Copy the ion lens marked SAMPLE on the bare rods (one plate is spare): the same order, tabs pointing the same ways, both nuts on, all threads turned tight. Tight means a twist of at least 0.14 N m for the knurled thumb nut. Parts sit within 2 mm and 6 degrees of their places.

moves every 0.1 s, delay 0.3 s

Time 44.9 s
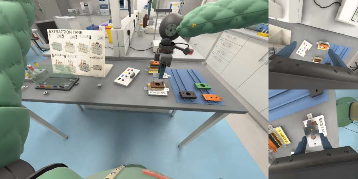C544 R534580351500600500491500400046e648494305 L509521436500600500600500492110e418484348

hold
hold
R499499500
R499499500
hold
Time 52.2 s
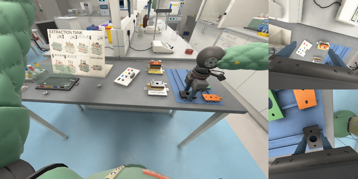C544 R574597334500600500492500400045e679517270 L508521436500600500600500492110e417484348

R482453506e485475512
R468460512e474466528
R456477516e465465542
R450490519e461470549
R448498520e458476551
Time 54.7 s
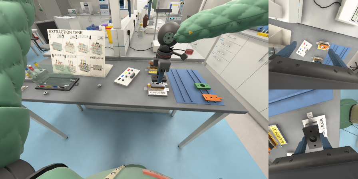C544 R534584351500600500492500400045e645491305 L509521436500600500600500492110e418484348

R499504499
R499505499
R499504499
R499504499e499509508
R499504498
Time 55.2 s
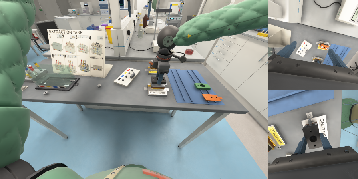C544 R534587351500600500492500400045e645492306 L509521436500600500600500492110e418484348

R499504499
R499504499
R499504499
hold
hold
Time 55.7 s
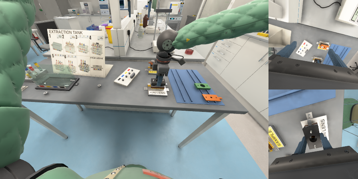C544 R534590351500600500491500400045e645493307 L509522436500600500600500492110e418484348

hold
R499499499500500500513
hold
hold
hold
R499492499
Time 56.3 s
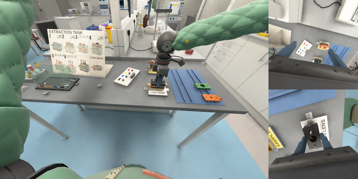C544 R534591351500600500492500400058e645494307 L509522436500600500600500492110e418484348

R499480499
R504469498500506499500e504493490
R513464495500518499500e511491480
R525470492500532500500e518491471
R535483489500544500500e523494466
R540494487500551500500e524498465
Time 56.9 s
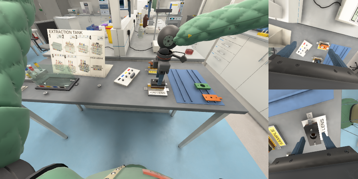C544 R535582350500600500486500401058e647490301 L509521436500600500600500492110e418484348

R541499487500552500500e524501465
R540498488500552499500e522502466
R540498487500553499500e522504465
R540498487500553499500e521506464
R541498487500552499500e521507464
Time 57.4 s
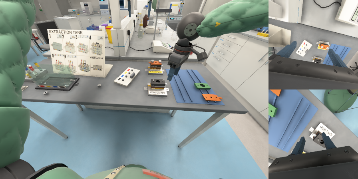C544 R554576345499600500418499443058e660488280 L509521436500600500600500492110e418484348

R541499488500552499500e520510465
R541498488500553499500e519512465
R541499488500554499500e519514465
R541498487500553499500e519516464
R541499487500552499500e518519466
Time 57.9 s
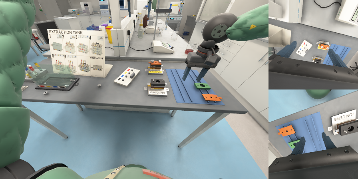C544 R576576339500600500406500534058e672493258 L508521436500600500600500492110e418484348

R541501487500552499500e517523467
R539509488500549499500e516527471
R533522490500541499500e514529481
R523529493500529499500
R511528496499515499500
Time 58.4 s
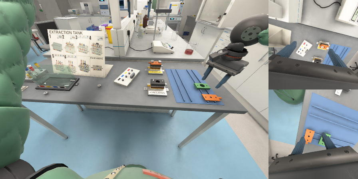C544 R599578332500600500481500598058e682506238 L508521436500600500600500492110e417485349

R503519498500505499500
R499508499500501499500
hold
hold
R500498499
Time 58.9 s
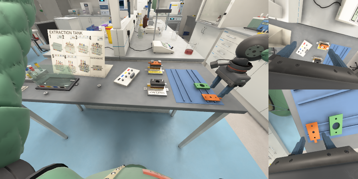C544 R605590330500600500508500600058e685514235 L508522436500600500600500492110e417485348

hold
hold
R500498499
hold
hold
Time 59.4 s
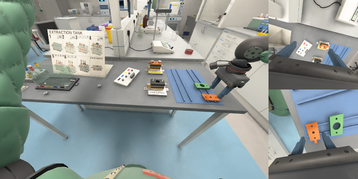C544 R605590330500600500509500600058e685513235 L508522436500600500600500492110e417485349

hold
R499505499
R499512499
R500517499
R500517499
R499514499
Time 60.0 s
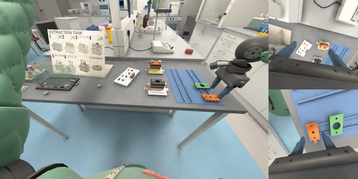C544 R606592330500600500509500600058e685514235 L508522436500600500600500492110e417485349

R499511499
R499505498
hold
hold
hold
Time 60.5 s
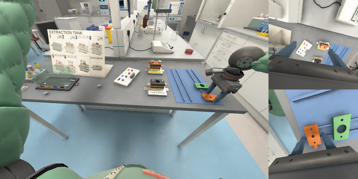C544 R606600330500600500509500600058e686515237 L508522436500600500600500492110e417485348

R499499499500500500478
hold
hold
hold
R499491499e500500502
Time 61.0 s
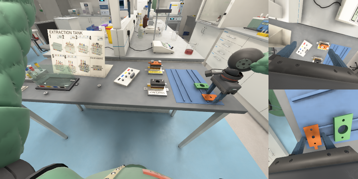C544 R606600330500600500509500600046e686515237 L508522436500600500600500492110e417485349

R499478499
R499463499500499500500
R497450500500497500500
R488449502500487500500
R475456506500470500500e485466519
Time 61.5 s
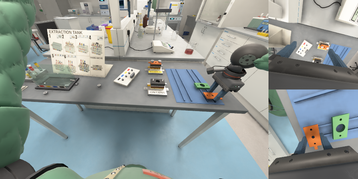C544 R605590330500600500507500600046e685514235 L508521436500600500600500492110e417484348

R463470509500456500500e481464533
R457485511500449500500e480468541
R456495511500446500500e479474545
R456498511500446501500e479480546
R455499511500445501500e478483548
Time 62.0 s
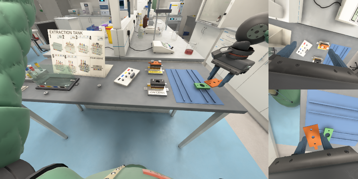C544 R592575334501600500453501588046e678498244 L508522436500600500600500492110e417485349

R455499511500445501500e477486549
R455499512500446501500e477490548
R455498512500445501500e476493548
R454499512500444501500e475496549
R455499511500445501500e475499549
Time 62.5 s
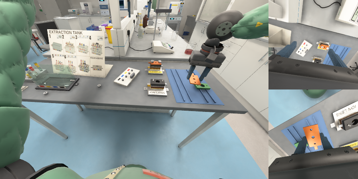C544 R568574341501600499400501502046e667488266 L508521436500600500600500492110e417484348

R456499511501446501500e474502547
R456498511501446501500e474506547
R456500511500445501500e473508547
R459502511500449500500e473509545
R466508509500459500500e477511539
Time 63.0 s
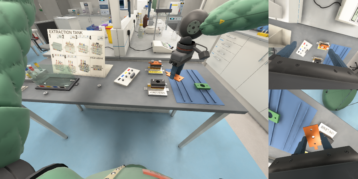C544 R545574347500600500444500417046e654486289 L508521436500600500600500492110e418484348

R479515505500476501500e486513528
R491515501500489501500e494513518
R498508499
hold
hold
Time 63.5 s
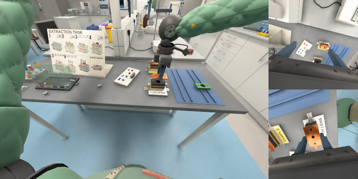C544 R534580351500600499491499400046e646490303 L509522436500600500600500492110e418484348

hold
hold
hold
R499498499
hold
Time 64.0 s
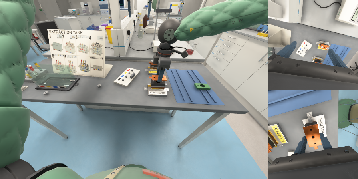C544 R534581351500600500491500400046e645490304 L509522436500600500600500492110e418484348

R498498499
hold
hold
hold
R500499499
R500500499500499500500
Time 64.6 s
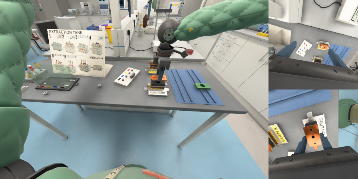C544 R534581351500600500491500400046e645490304 L509522436500600500600500492110e418484348

R499502499
R499503499
R499504499
R499504499
R499503498
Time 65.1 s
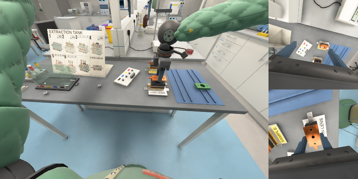C544 R534582351500600500492500400046e645491305 L509522436500600500600500492110e418484348

R499503498
R499504499
R499504499
R499504499
R499503499
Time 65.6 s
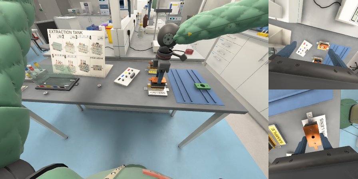C544 R534585351500600500492500400046e645492305 L509522436500600500600500492110e418484348

R499502499
hold
hold
R499499499500500500514 L488502491501500500460
R499497499 L477506483501500500460
R498487499e500502501 L463510475502499500460
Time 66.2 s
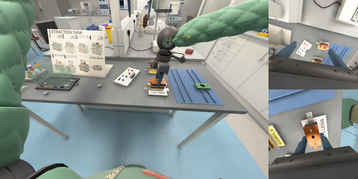C544 R534587351500600500492500400046e645492306 L509522436500600500600500492110e418484348

R500475499e502498496 L455513469503499500460
R510464501e510497486 L448516463503499499470
R521460502e517499479 L445516460503499499500
R535468504e524508476 L445517460503499500500
R546478507e530514474 L444517461503499500500
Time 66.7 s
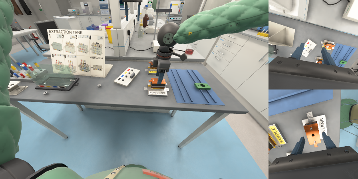C544 R536578351500600500492500400060e647490302 L490528423500600505600501493040e392483339

R551485508e530518474 L445518461503499500500
R552487509500500499500e529519474 L444518461503499500500
R550487508e525519475 L445518461502499500500
R550487508e523519476 L444518461502499500500e449523464
R552486508e522519475 L442519460503499500500e449527460
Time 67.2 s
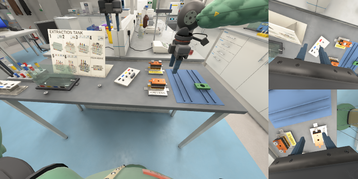C544 R558567355499600500492500400060e663496285 L461538404500599511600500494040e359489322

R552486508e520518477 L443517459503499500500e450531458
R552486508e518518478 L443518459503498500500e452537457
R552487509e515517481 L443517461503498501500e454541455
R550487508e513515483 L442518461503499501500e457546453
R546488507e510513486 L443519460503499500500e460551450
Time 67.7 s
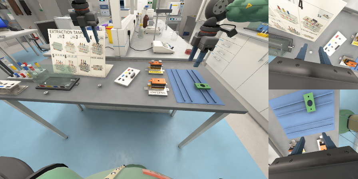C544 R585560359500600500492500400060e675506271 L433548384501599517600500496040e331504300

R536490506e507509491 L444518460503499500500e464556449
R526493504 L445518461503499500500e469560448
R514495502 L445517462503499500500
L445517462502499500500
L446517463502499501500
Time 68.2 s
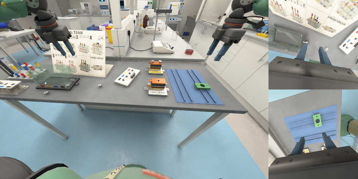C544 R605556363500600500492500400060e681513262 L406557367500597523600500498040e309533272

L445518462503498501500
L448523463503498501500e500573449
L452530466502499500500e506572450
L465541475501500500500e509561455
L479547485501499501500e510542464
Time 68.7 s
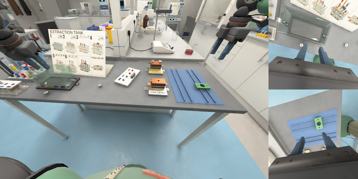C544 R607555363500600500492500400060e682513262 L376568347500596529600500500040e303571244

L493541494e506519476
L499530498e501501481
L500517499e499493489
L500505499
hold
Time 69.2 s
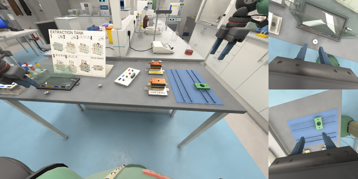C544 R607555364500600500492500400060e682513262 L366589340500595531600500501040e307591226

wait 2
L501499499
hold
R502499498 L502498498
hold
L501497499
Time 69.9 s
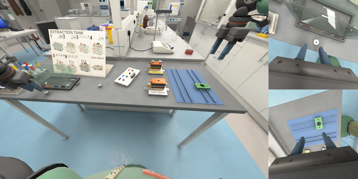C544 R607555364500600500492500400060e682513262 L366591340500595531600500501040e307590225

R501499499
hold
L501500500
L504505502
L506509505
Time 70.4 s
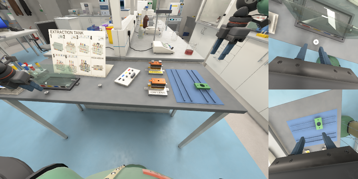C544 R608555364500600500492500400060e682513262 L366590340500595531600500501040e307590225

L506512506
L505513506500501500500e499495506
L503513505e499498503
L502513505e499498503
L501513504e499498502
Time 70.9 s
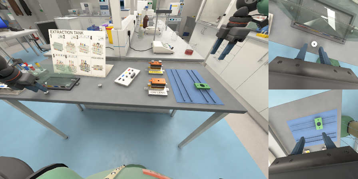C544 R608555364500600500492500400060e682513262 L369596343500595531600500500040e306588226

L500510502
hold
L501500500
hold
hold
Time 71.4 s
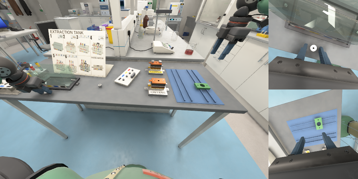C544 R608555363500600500492500400060e682513262 L369601345500595531600500500040e306589226

L500499498500500500473
hold
hold
hold
hold
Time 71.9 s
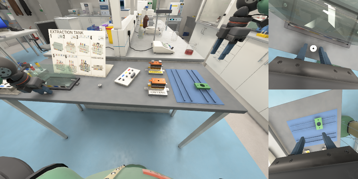C544 R608555363500600500492500400060e682513262 L369602345500595531600500500023e306588226

hold
L501494500
L501483500500500500504
L500469499e497490514
L500454499e496487520
L503443499500498499500e495478527
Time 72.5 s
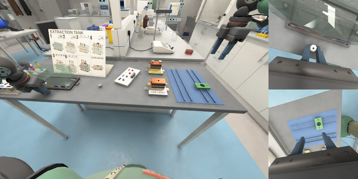C544 R608555363500600500492500400060e682513262 L369598345500595531600500500020e306587227

L512438500499492497500e493466534
L524439500498483494500e493455539
L540447501496473490500e494447544
L550461502495465487500
L556475503495461486500
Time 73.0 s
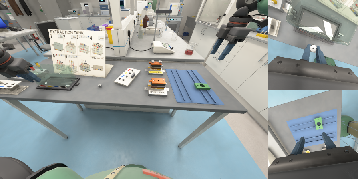C544 R608555363500600500492500400060e682513262 L375570345501596529598494517020e304576240

L557486503494459486500
L557495502494460487500
L557498502493459488500e510450540
L559501502493458488500e515449542
L559502502492457488500e518450542
